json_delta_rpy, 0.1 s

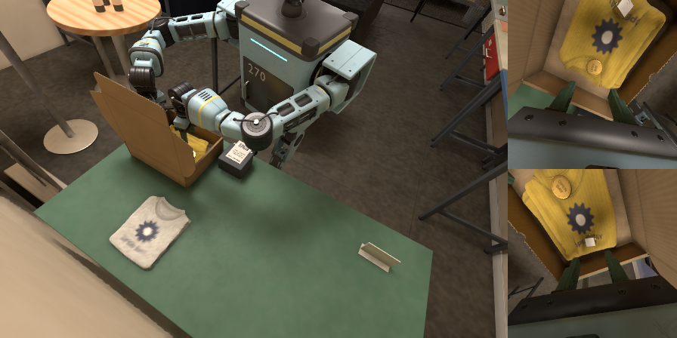R 447 -273 160, 1 -1 -100, 100 8 1, 46. L 388 -121 152, 0 0 -100, -86 -51 0, 61. Base. Camera 738 506 900, -47 -35 -81, -71 70 10

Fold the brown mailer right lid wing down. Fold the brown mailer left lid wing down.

{"right": {"position": {"x": 0.0, "y": -1.0, "z": 18.3}, "rotation": {"roll": -0.5, "pitch": 0.1, "yaw": 0.5}}, "left": {"position": {"x": -0.5, "y": 5.5, "z": 16.1}, "rotation": {"roll": -0.5, "pitch": 0.1, "yaw": -0.5}, "grip": 0.52}}
